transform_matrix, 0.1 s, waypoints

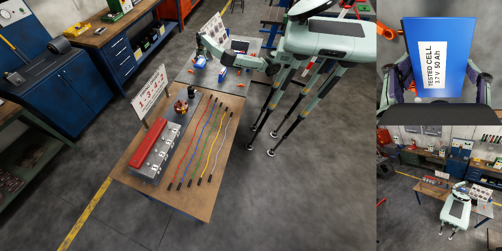R 812 -47 56, 0 0 -100, -100 6 0, 91. Base. Camera 334 1207 947, 28 -50 -82, -91 -40 -7
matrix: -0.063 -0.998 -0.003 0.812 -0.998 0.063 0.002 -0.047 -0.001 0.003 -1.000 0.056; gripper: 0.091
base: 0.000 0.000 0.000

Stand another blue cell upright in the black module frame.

matrix: -0.666 -0.746 0.002 0.812 -0.746 0.666 -0.002 -0.046 0.000 -0.003 -1.000 0.078; gripper: 0.080
base: 0.000 0.000 0.001
